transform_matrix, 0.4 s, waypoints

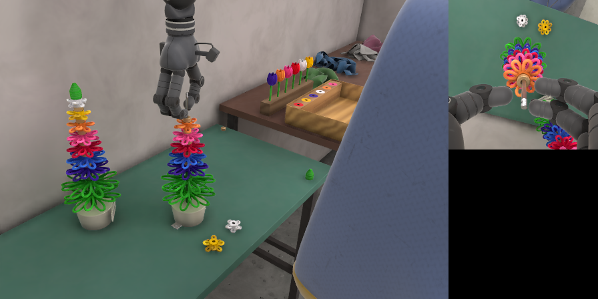R 582 94 304, -1 0 -100, -44 90 0, 22, tips 0 -25 159, 15 23 161, -15 18 159. Camera -119 553 674, 67 -56 -49, -63 -78 3
matrix: -0.898 -0.440 -0.008 0.582 -0.440 0.898 -0.004 0.094 0.008 0.000 -1.000 0.304; gripper: 0.022; thumb: 0.000 -0.025 0.159; index: 0.015 0.023 0.161; middle: -0.015 0.018 0.159

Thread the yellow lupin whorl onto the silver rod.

matrix: -0.898 -0.440 -0.008 0.579 -0.440 0.898 -0.004 0.092 0.009 0.000 -1.000 0.306; gripper: 0.026; thumb: 0.000 -0.024 0.158; index: 0.015 0.024 0.160; middle: -0.015 0.022 0.160
